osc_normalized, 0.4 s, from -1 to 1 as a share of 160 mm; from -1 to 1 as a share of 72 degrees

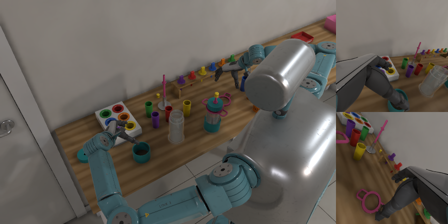R 434 -367 993, 0 0 -100, 99 15 0, 96, tips 15 -9 124, 21 103 125, 4 104 125. L 524 201 1039, -25 -69 -68, -95 31 3, 96, tips 15 12 123, 21 -106 124, 4 -106 125. Base. Camera -84 649 1917, 47 -52 -72, -75 -67 -1

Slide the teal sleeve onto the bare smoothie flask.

[-0.008, 0.000, -0.362, 0.001, 0.000, 0.010, -1.00, 0.000, 0.000, 0.000, 0.000, 0.000, 0.000, 0.000, 0.000, 0.000, 0.050, 0.204, -0.465, -0.126, 0.028, -0.046, -1.00, 0.000, 0.000, 0.000, 0.000, 0.000, 0.000, 0.000, 0.000, 0.000, 0.000, 0.000, 0.000]
